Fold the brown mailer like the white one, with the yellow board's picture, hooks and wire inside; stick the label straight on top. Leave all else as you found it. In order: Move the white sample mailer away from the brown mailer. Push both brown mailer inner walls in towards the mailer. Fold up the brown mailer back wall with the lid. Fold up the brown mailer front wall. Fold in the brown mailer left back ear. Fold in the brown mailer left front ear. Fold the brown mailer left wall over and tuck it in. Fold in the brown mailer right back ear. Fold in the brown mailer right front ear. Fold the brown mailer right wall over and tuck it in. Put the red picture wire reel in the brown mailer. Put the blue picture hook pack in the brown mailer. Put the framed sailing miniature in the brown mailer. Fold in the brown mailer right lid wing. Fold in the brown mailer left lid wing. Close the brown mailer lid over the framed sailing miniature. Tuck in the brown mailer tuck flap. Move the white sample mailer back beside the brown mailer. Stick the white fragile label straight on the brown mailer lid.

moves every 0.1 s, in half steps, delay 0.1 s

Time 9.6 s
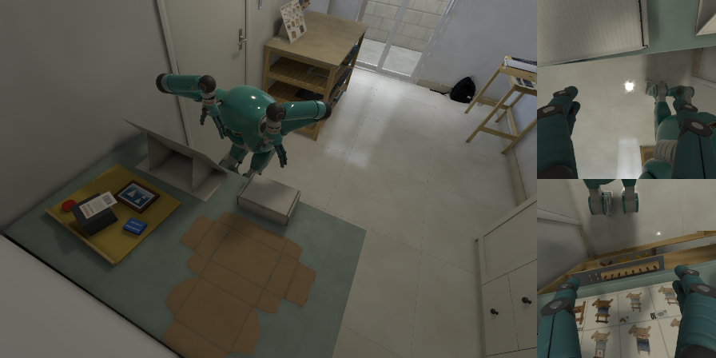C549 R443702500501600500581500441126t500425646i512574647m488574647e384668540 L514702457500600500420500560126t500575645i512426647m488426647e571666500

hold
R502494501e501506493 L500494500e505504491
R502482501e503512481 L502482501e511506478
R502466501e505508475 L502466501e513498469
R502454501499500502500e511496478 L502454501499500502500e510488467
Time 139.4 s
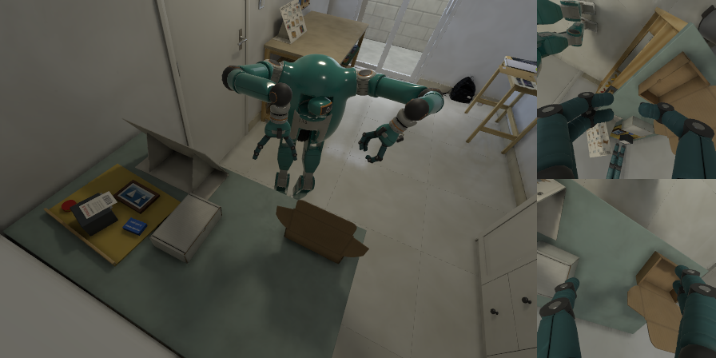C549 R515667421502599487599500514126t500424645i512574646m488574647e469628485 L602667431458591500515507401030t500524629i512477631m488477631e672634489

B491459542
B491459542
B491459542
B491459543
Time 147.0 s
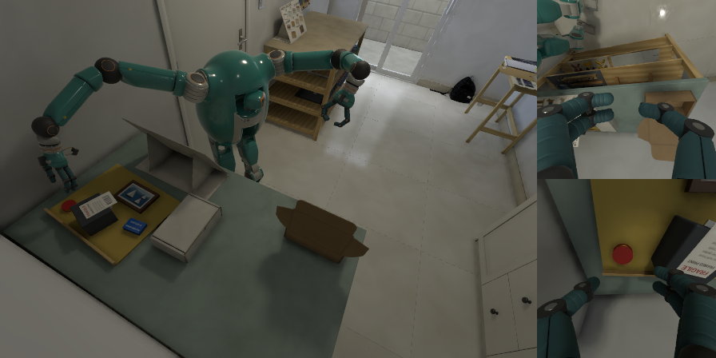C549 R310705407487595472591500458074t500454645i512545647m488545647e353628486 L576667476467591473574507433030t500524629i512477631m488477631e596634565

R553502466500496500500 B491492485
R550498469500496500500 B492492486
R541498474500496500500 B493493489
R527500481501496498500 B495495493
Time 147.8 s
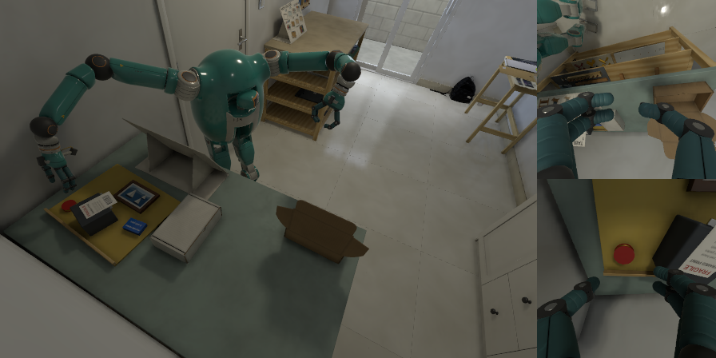C549 R309705408487595473590500457074t500454645i512545647m488545647e344627489 L565667472466591475571507430030t500524629i512477631m488477631e590634559

hold
hold
R495540496t500501501i500499500m500499500 L500500500
R492578491
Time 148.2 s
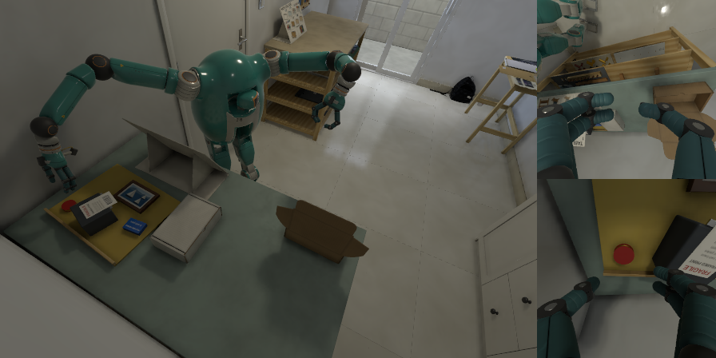C549 R309706407487595472590500457074t500454645i512545647m488545647e344627489 L565667472466591475571507430030t500524629i512477631m488477631e590634559

R490594487t500501500
R486590488
R489566488
R493542489
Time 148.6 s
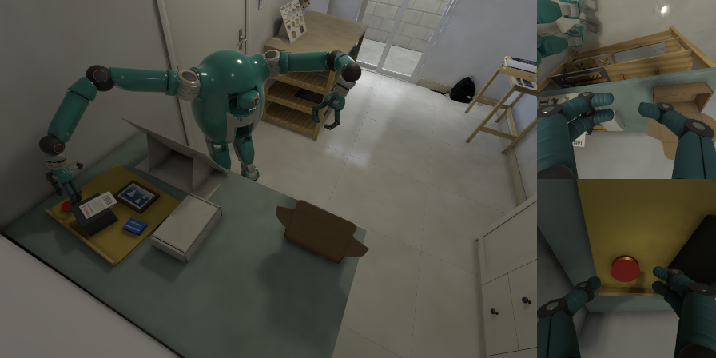C549 R307726405487595473590500457072t500455645i512544647m488544647e348633476 L565667472466591475571507430030t500524629i512477631m488477631e590634559

R495532490499500502500
R497530492
R497520495
hold
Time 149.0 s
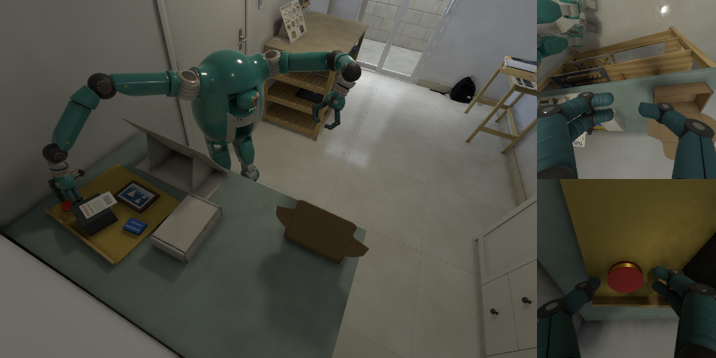C549 R306732403487595472590500457072t500455645i512544646m488544647e351635470 L565667472466591475571507430030t500524629i512477631m488477631e590634559

hold
hold
Rt500504500i500495500m500496500
Rt500505500m500495500
Rt500505500m500495500
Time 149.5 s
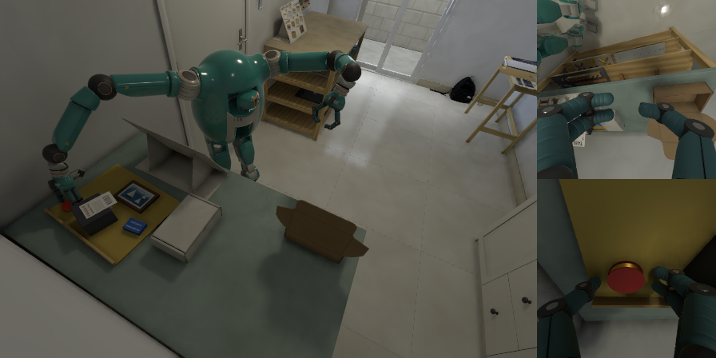C549 R306732403487595472590500457068t500458645i512544646m488542647e352636469 L566667472466591475571507430030t500524629i512477631m488477631e590634559

Rt500505500i500495500m500495500
Rt500505501i500495501m500495500
Rt500505501i500495501m500495500
Rt500505500i500495501m500495500
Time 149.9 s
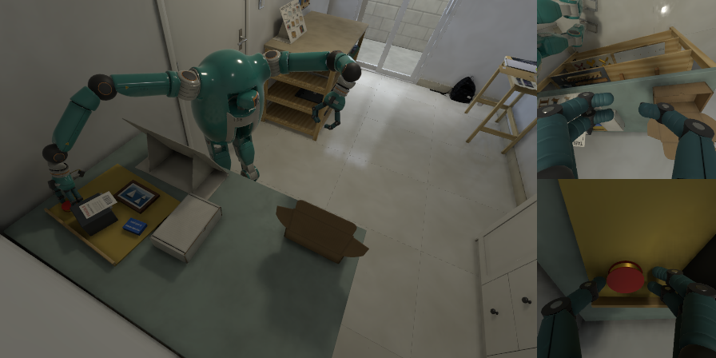C549 R306732403487595472590500457059t500463646i512543646m488537647e352636469 L565667472466591475571507430030t500524629i512477631m488477631e590634559

Rt500505500i500495500m500495500
Rt500506500m500495500
Rt500506500i500499500m500495500
Rt500502499i500499500m500498499
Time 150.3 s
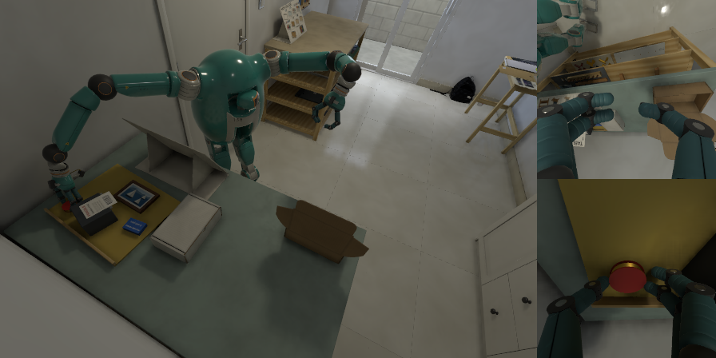C549 R306732403487595472590500457051t500469646i512542646m488532647e352636469 L565667472466591475571507430030t500524629i512477631m488477631e590634559

Rt500505498i500495500m500495499
Rt500509497i500491499m500491498
Rt500511497i500490499m500490498
R500502503m500488498
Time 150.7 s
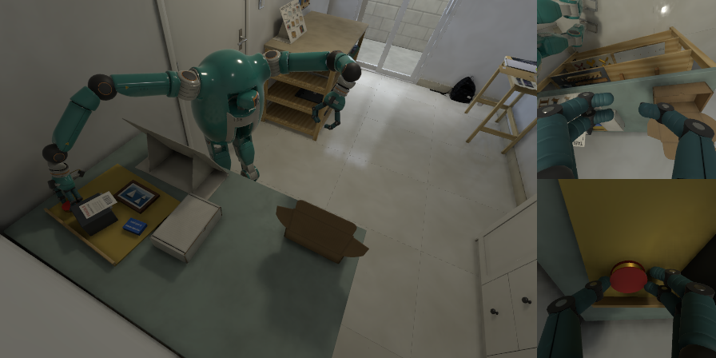C549 R306732403487595472590500457047t500470645i512538646m488532647e352636469 L565667472466591475571507430030t500524629i512477631m488477631e590634559

R503490505t500511498m500486497
R505472510i500499501e488480526
R506444518e485462542
R509418523500500500500t500510498i500494500m500491499
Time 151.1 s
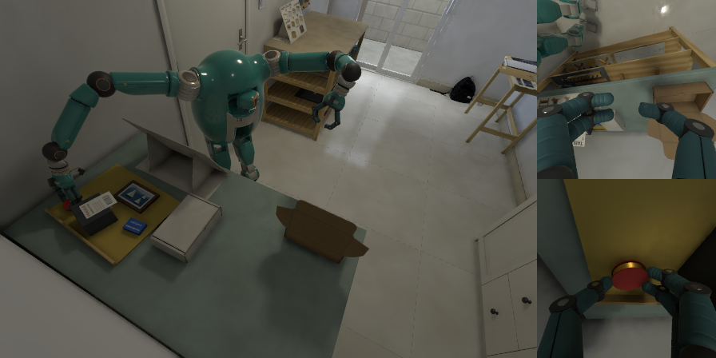C549 R306729405487595473590500457042t500473645i512536646m488529646e350634472 L565667472466591475571507430030t500524629i512477631m488477631e590634559

R508402515
R505406507
R500408503
R500416500
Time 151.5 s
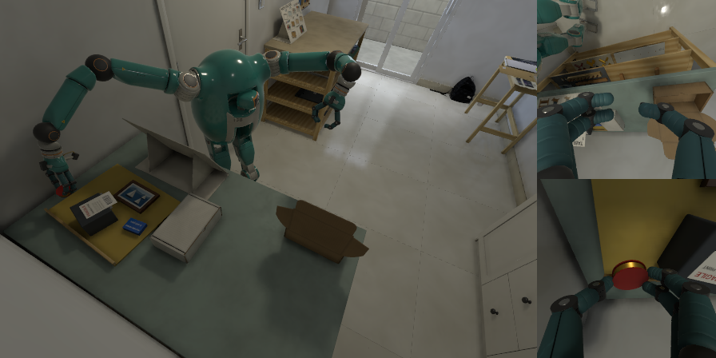C549 R308708407486595472590500457042t500474645i512536647m488530647e348624484 L565667472466591475571507430030t500524629i512477631m488477631e590634559

R500446500
Ri500493499m500489498
hold
hold
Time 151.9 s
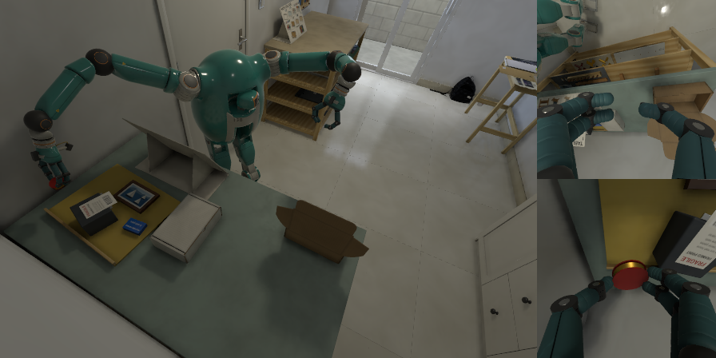C549 R308699408487595472590500457042t500474645i512536647m488530647e348621487 L565667472466591475571507430030t500524629i512477631m488477631e590634559

R500500500
hold
B503502500
B510505500
B521511501
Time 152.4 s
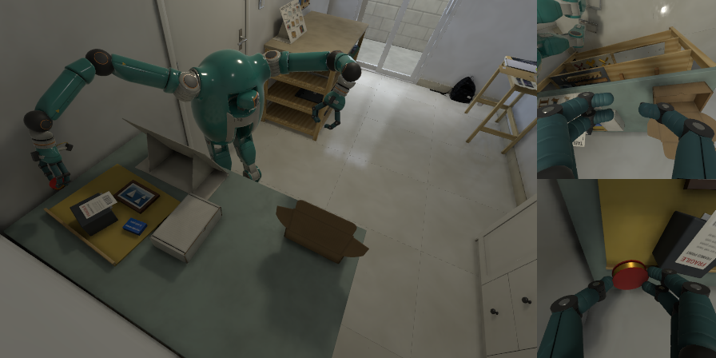C549 R308699407487595472590500457042t500474645i512536647m488529647e348621487 L566667472466591475571507430030t500524629i512477631m488477631e590634558

B532517502
B542522502
B550526502
B555528502
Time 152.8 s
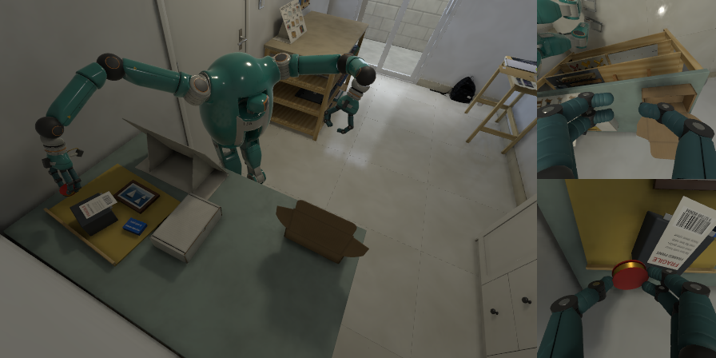C549 R324699399487595472591500458042t500474645i512536647m488529647e361621480 L581667464466591475571507430030t500524629i512477631m488477631e603634552

B557529502
B556530502
B554529502
B550526502
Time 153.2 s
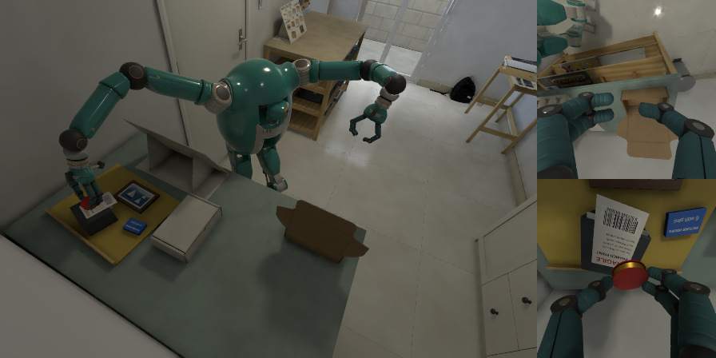C549 R352699383487595472591500458042t500474645i512536647m488529647e391621463 L609667450466591475572507431030t500524629i512477631m488477631e632634538

B544523502
B535518502
B525513501
B513507500
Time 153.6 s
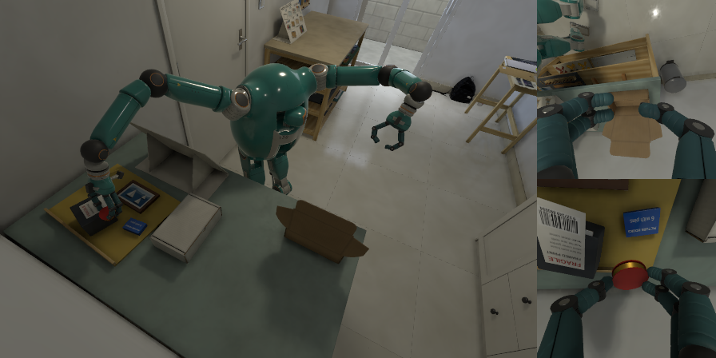C549 R368699374487595472591500459042t500474645i512536647m488529647e405621456 L625667443466591475572508431030t500524629i512477631m488477631e646634531

Rt500508498m500489497
hold
hold
hold
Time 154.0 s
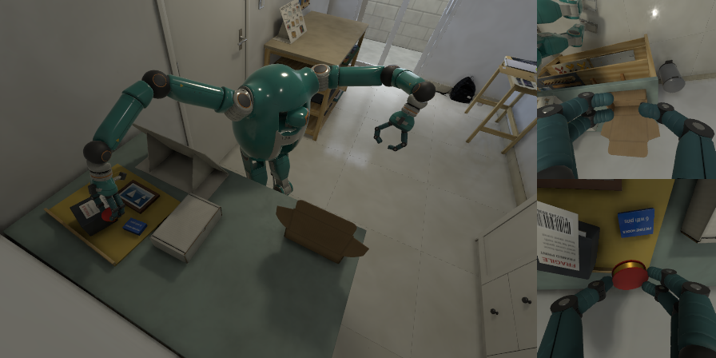C549 R369699374487595472591500459042t500473645i512535647m488529647e409621454 L626667443466591474572507431030t500524629i512477631m488477631e649634530

hold
hold
hold
hold
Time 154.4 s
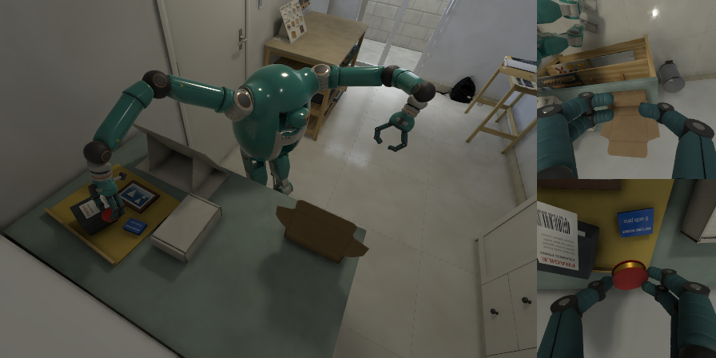C549 R370699374487595472591500459042t500473645i512535647m488529647e409621454 L626667442466591475572507431030t500524629i512477631m488477631e649634530

hold
hold
R551484499503490500500
R601470499504482498500
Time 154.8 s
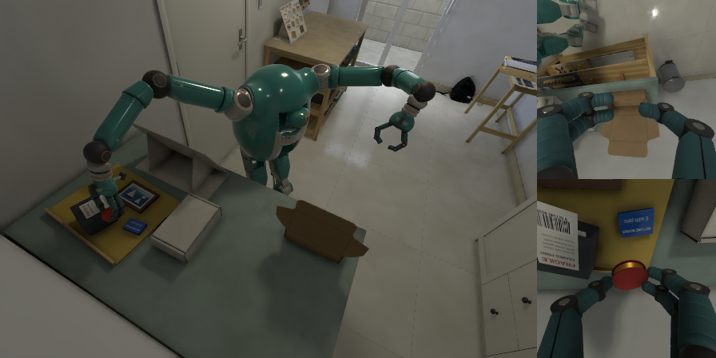C549 R370699374487595472591500459042t500473645i512535647m488529647e409621454 L626667442466591475572507431030t500524629i512477631m488477631e649634530

R623462500506478500500
R623462500507478498500
R623464497507478498500e507484511
R620464498507478498500e503490505
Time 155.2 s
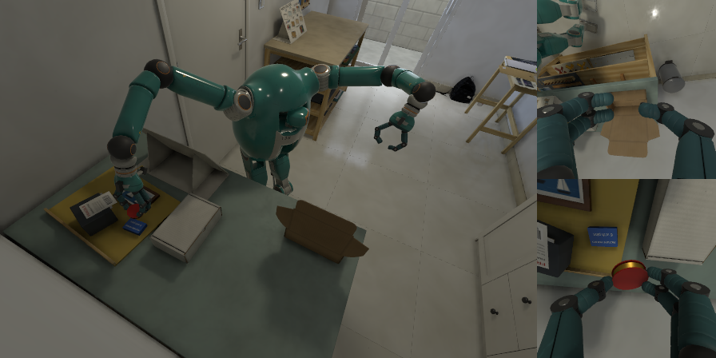C549 R397691374492596475597501474042t500473645i512535647m488529647e411614459 L626667442466591475572507431030t500524629i512477631m488477631e649634530

R622464499507476498500e505494497
R622462499507478498500e506496490
R625466499507478498500e507504480
R622466502505476497500
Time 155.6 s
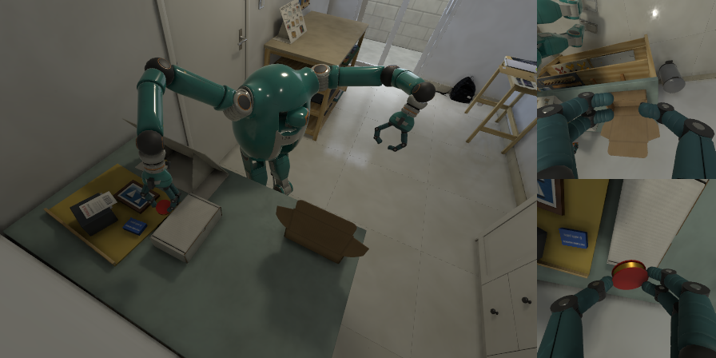C549 R423683373497598478600501491042t500473645i512535647m488529647e412612459 L626667442466591475572507431030t500524629i512477631m488477631e649634530

R622472512505472497500
R621476524506468500500
R621484537506464500500
R617488545504460501500
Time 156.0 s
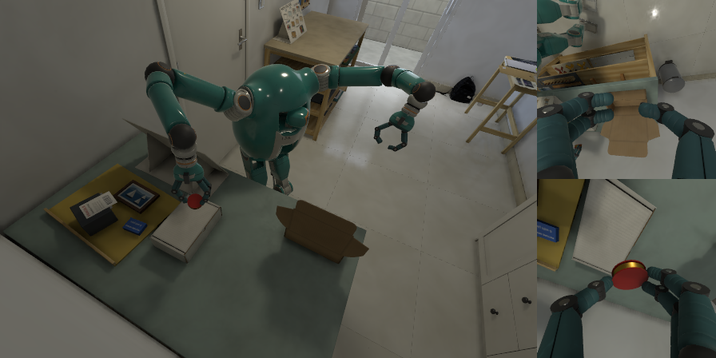C549 R449678377501598482599501513042t500473645i512535647m488529647e413613454 L626667442466591475572507431030t500524629i512477631m488477631e649634530

R617490547503458500500e503526463
R617490547503460500500
R619490546506460500500
R619492546506460500500
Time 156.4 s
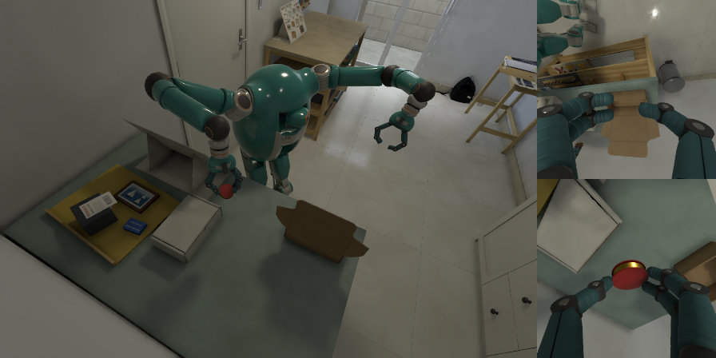C549 R475675387505599485591501542042t500473645i512535647m488529647e414618446 L626667442466591475572507431030t500524629i512477631m488477631e649634530

R620492544504460501500
R620494542503460500500
R622502536500458497500e586572400
R623510531498458496500e597558414
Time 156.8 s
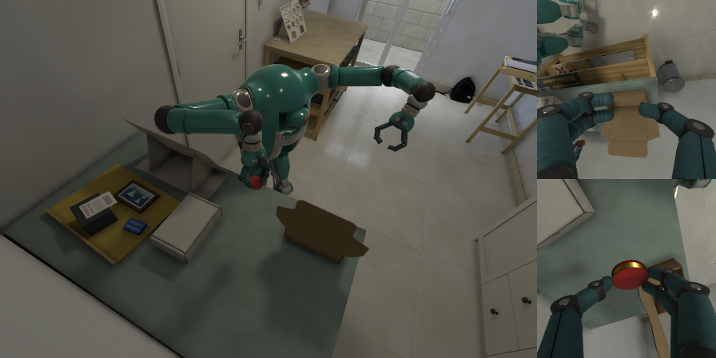C549 R500674396509599490574500567042t500473645i512535647m488529647e424635424 L626667442466591475572507431030t500524629i512477631m488477631e649634530

R624512527497458495500
R625518520495460493500
R619528499495470493500
R613542478495480493500
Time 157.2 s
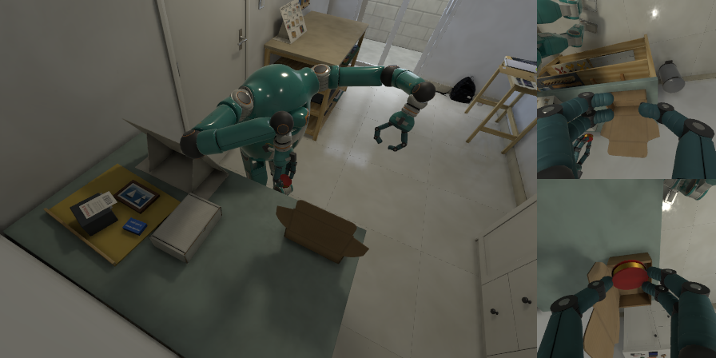C549 R530678400516598491550500587042t500473645i512535647m488529647e452648405 L626667442466591475572507431030t500524629i512477631m488477631e649634530

R603552459495490490500
R598556447495498490500
R596560440495500490500
R594562439495500490500
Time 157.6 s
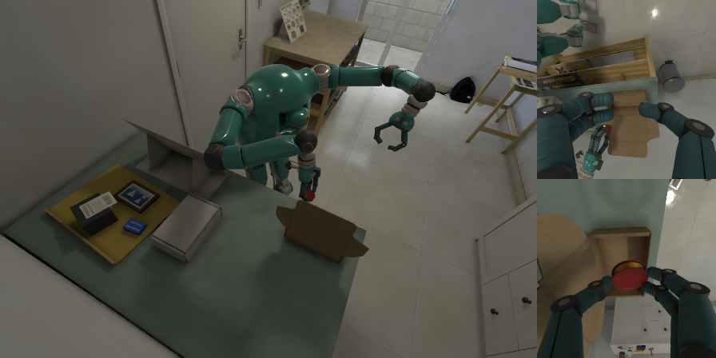C549 R550688392521597489546500589042t500473645i512535647m488529647e465655402 L626667442466591475572507431030t500524629i512477631m488477631e649634530

R592564439495502490500
R587568438495502490500
R576580439
R558586442
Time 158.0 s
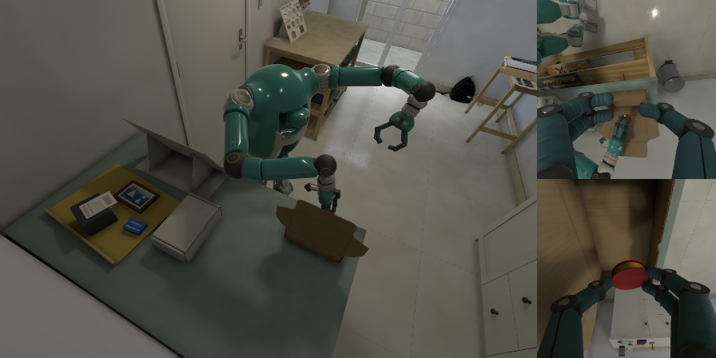C549 R569702379527595487546500589042t500473645i512535647m488529647e481662402 L626667442466591475572507431030t500524629i512477631m488477631e649634530

R530558462
R506522484
R497502495
hold
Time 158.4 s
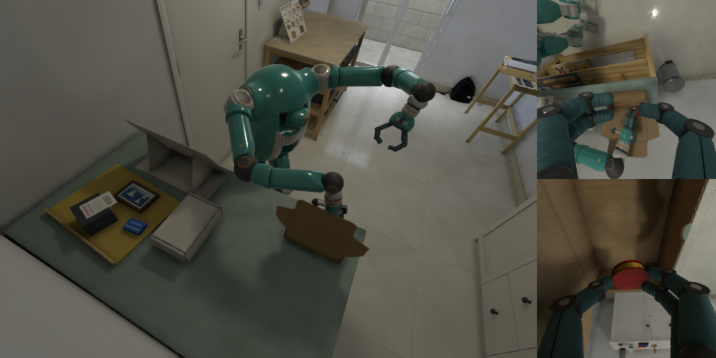C549 R575712373527595486546500589042t500473645i512535647m488529647e489667403 L626667442466591475572507431030t500524629i512477631m488477631e649634530

R498508499
R500534500
R499564502500502500500
R499578502
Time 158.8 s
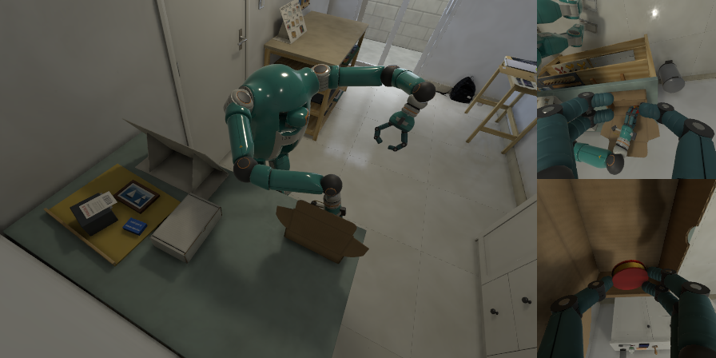C549 R575717373527595486546500589042t500473645i512535647m488529647e489669403 L626667442466591475572507431030t500524629i512477631m488477631e649634530

R500574503498504499500
R502554501
R500532500500500500500
R500520500
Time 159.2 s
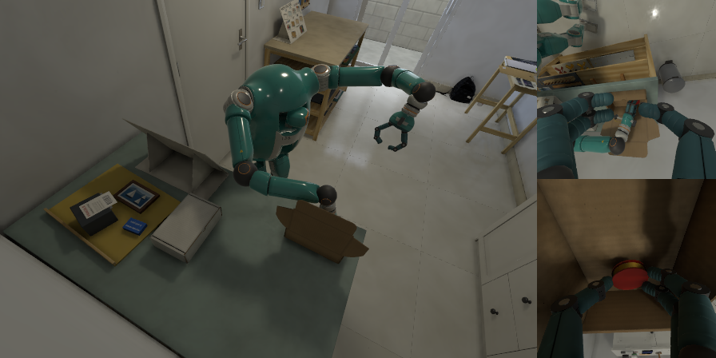C549 R575731373527595485548500588042t500473645i512535647m488529647e489676405 L626667442466591475572507431030t500524629i512477631m488477631e649635530

R499520502
R500514500
Rt500507499i500496500m500492498
Rt500503500i500499500m500497500
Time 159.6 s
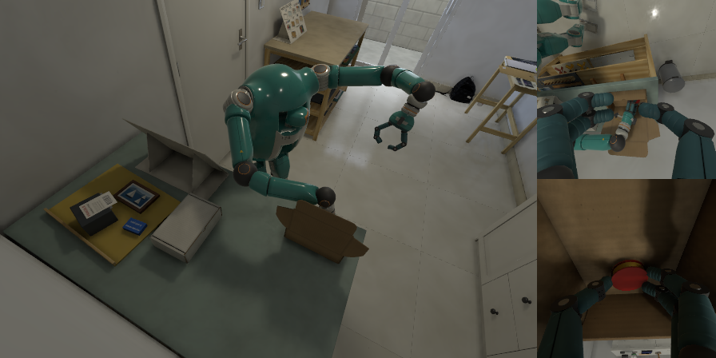C549 R575732373528595485548500588042t500473645i512535647m488529646e488677405 L626667443466591475572507431030t500524629i512477631m488477631e649634530

Rt500500499i500501500m500501501
Rt500499499i500503500m500503501
Rt500498500i500504500m500504501
Rt500496500i500505500m500506501
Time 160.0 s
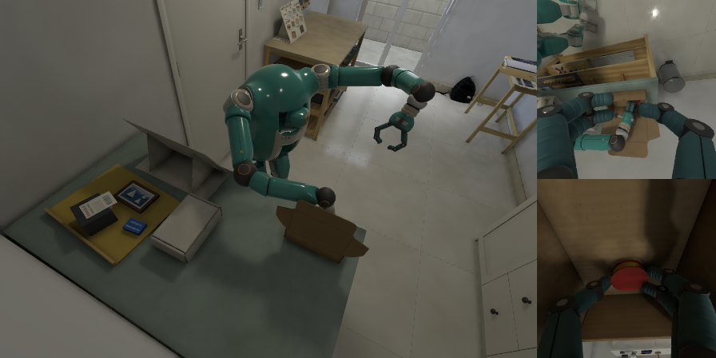C549 R575733373528595485548499588045t500470645i512536647m488529646e488677405 L626667443466591475572507431030t500524629i512477631m488477631e649635530

Rt500488500i500509500m500513501
Ri500505500m500513501
Rt500493500i500501500m500512501
Ri500497500
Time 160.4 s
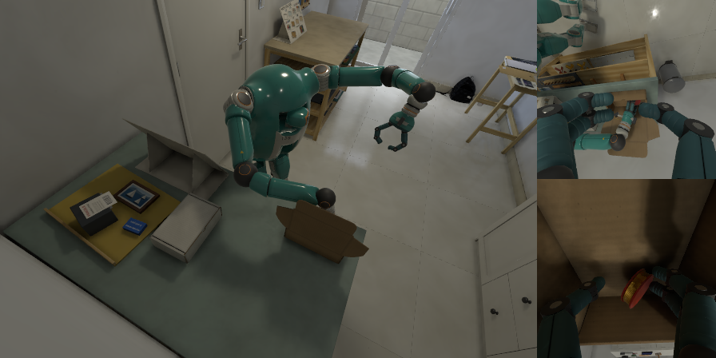C549 R576734373528595485548499588065t500460645i512543647m488541647e489678405 L626667442466591475572507431030t500524629i512477631m488477631e649635530

R499498502m500499500
R500474500i500496500m500496499
R500450500
R500458500i500499500m500497500
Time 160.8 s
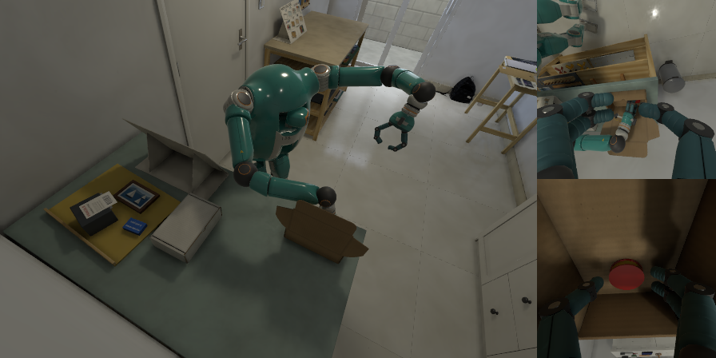C549 R575730373527595485548500588064t500459645i512540647m488542646e489677405 L626667442466591475572507431030t500524629i512477631m488477631e649635530

hold
R500500500
hold
R500490500
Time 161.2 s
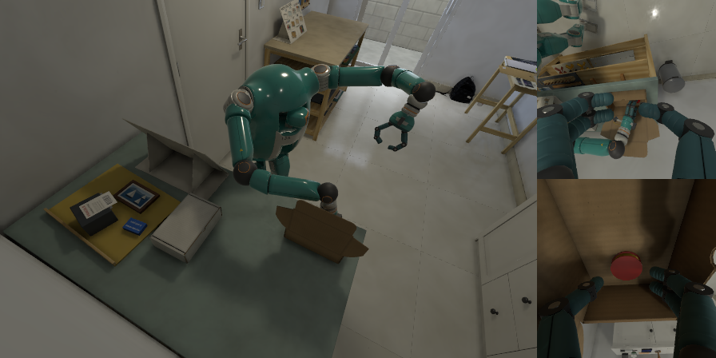C549 R575727373527595485548500588063t500459645i512539647m488540647e489674404 L626667442466591475572507431030t500524629i512477631m488477631e649634530

R498446506
R494398513
R480380530
R461390546502498501500
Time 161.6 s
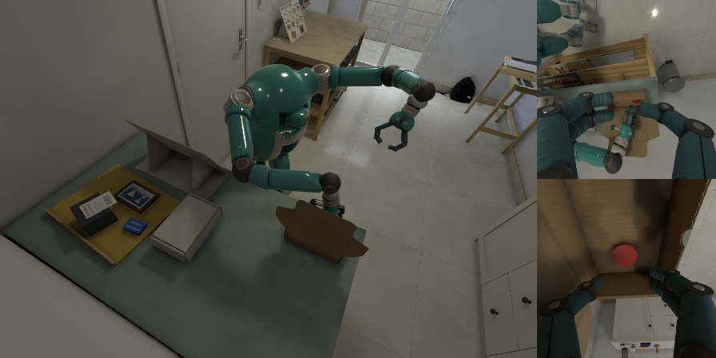C549 R574712375528595485548500588063t500459645i512539647m488540647e488669403 L626667442466591474572507431030t500524629i512477631m488477631e649634530

R436408556503496503500
R417424558503498505500
R404436557506498508500
R398442558507500511500t500496500i500504500m500504500
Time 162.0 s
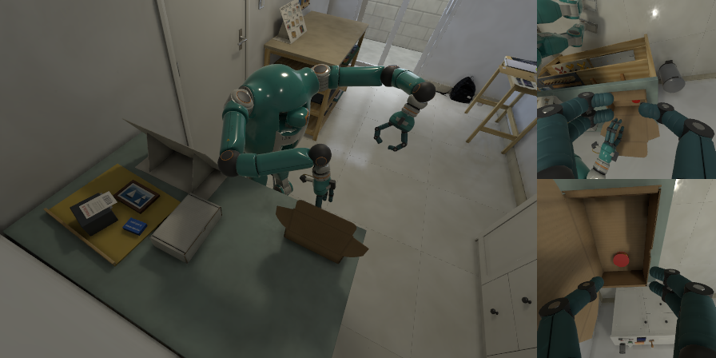C549 R557691389525596487546500589063t500459645i512539647m488540647e472658401 L626667442466591475572507431030t500524629i512477631m488477631e649634530

R395446558507500511500t500495500i500506500m500505500
R394448557507500511500t500495500i500505500
R387454543507498511500
R381462525507498511500
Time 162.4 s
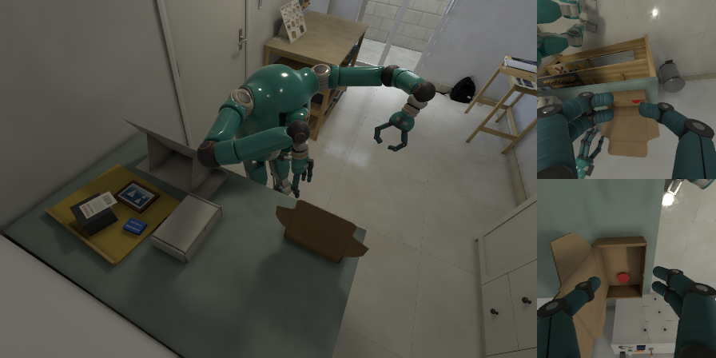C549 R534679400518598490546501589073t500454645i512544647m488544647e455650404 L626667442466591475572507431030t500524629i512477631m488477631e649634530

R377472500508498509500
R374482482508496509500
R373488470507496511500
R374490466504496511500
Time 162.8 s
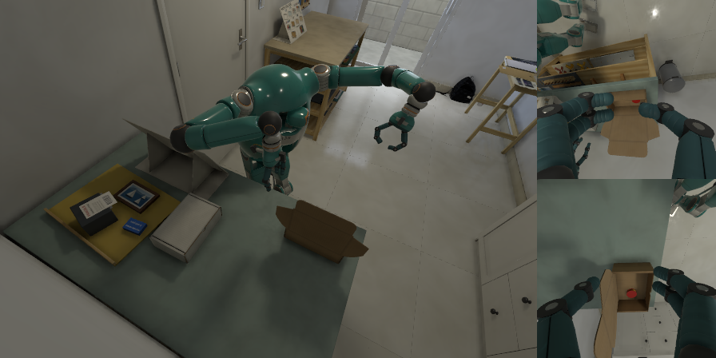C549 R511675399512599494544500590073t500454645i512545647m488544647e437644412 L626667442466591475572507431030t500524629i512477631m488477631e649634530

R377498456503496508500
R381504446503496508500
R384508438502496507500
R386510437502496507500
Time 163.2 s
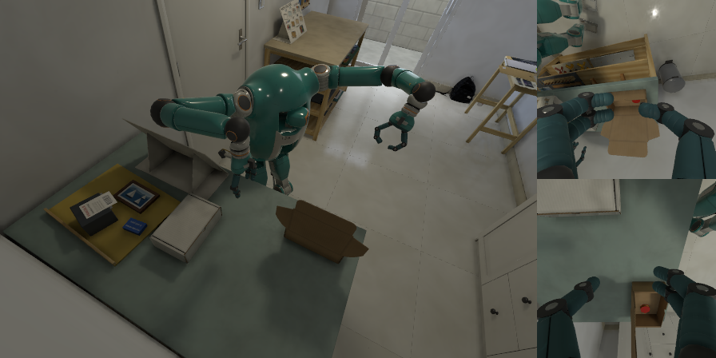C549 R484675389507600497541500591073t500454645i512545647m488545647e420632429 L626667443466591474572507431030t500524629i512477631m488477631e649634530

R384510438
R384512438500496506500e491482523
R383510437502496507500e495500506
R386514440502496507500e500506497
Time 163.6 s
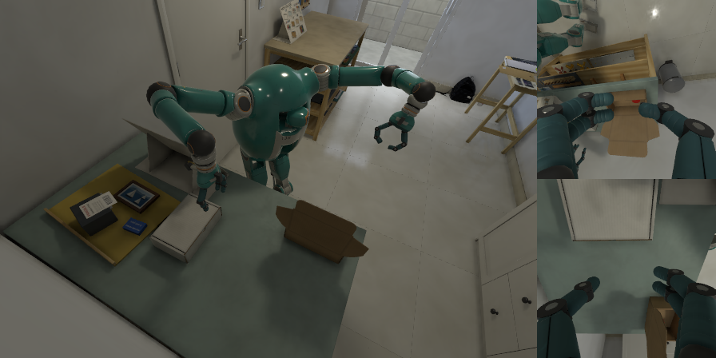C549 R460677376503600499539500592073t500454645i512545647m488545647e417623439 L626667443466591474572507431030t500524629i512477631m488477631e649634530

R382524457500496506500e498496506
R380530477499496504500
R378536498499496504500
R379548515500496503500
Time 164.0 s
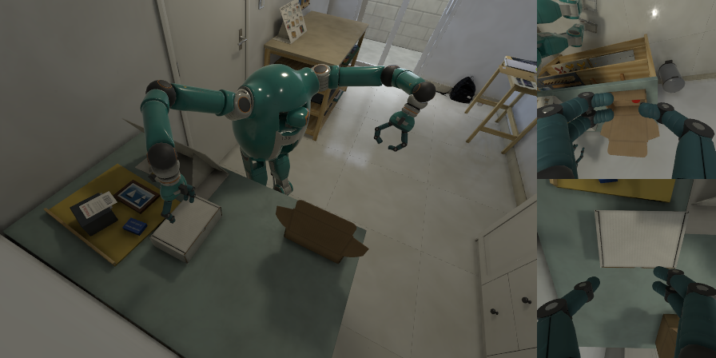C549 R434682368501600500537500593073t500454645i512545647m488545647e416622440 L626667442466591474572507431030t500524629i512477631m488477631e649634530

R381550522500496500500
R381548522500496500500
R382550521499496502500
R384554522
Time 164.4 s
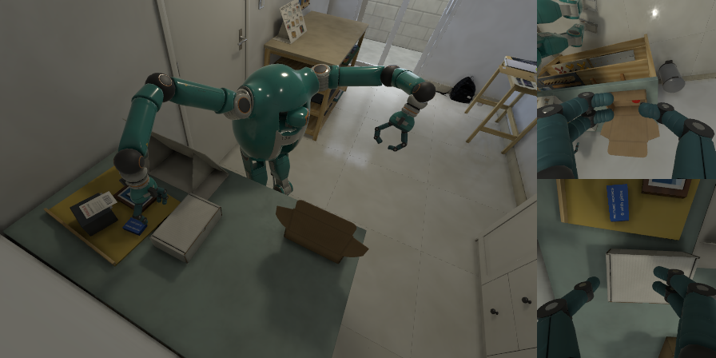C549 R408692373501600500534499594073t500454645i512545647m488545647e415618445 L626667442466591475572507431030t500524629i512477631m488477631e649634530

R386558523
R395558521
R434538512
R478514505
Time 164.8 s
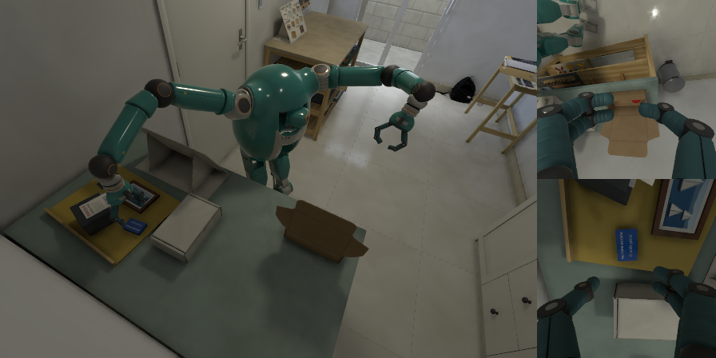C549 R385704377501600500534500594073t500454645i512545647m488545647e414622443 L626667442466591475572507431030t500524629i512477631m488477631e649634530

hold
hold
R492540503t500501500
R482580508
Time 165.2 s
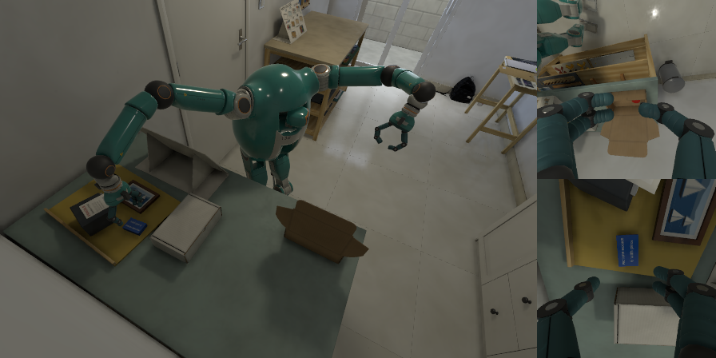C549 R383708378500600500534500594073t500454645i512545647m488545647e413625442 L626667443466591474572507431030t500524629i512477631m488477631e649634530

R480598512502502501500
R481590510
R488568505500502500500
R495546503
